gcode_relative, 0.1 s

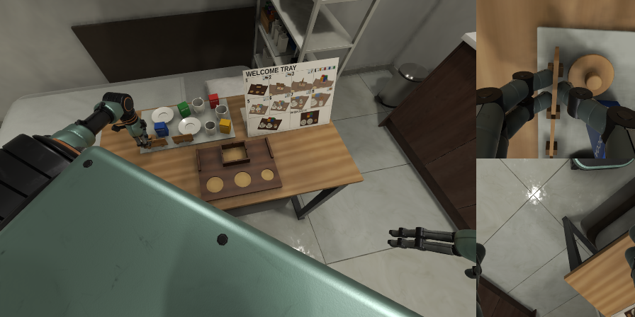R 314 -325 340, 0 0 -100, 0 100 0, 126, tips 0 -75 146, 12 74 147, -12 74 147. L 356 616 63, 0 0 -100, 78 63 0, 0, tips 0 8 145, 12 -9 146, -12 -9 146. Base. Camera 110 30 802, 42 22 -88, 46 -89 0

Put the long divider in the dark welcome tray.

T2 G91 G1 X0.0 Y0.0 Z5.0 A0.0 B0.0 C0.0 S0.0
T2 M100 (index) 0.0 1.0 -0.7
T2 M100 (middle) 0.0 1.0 -0.7
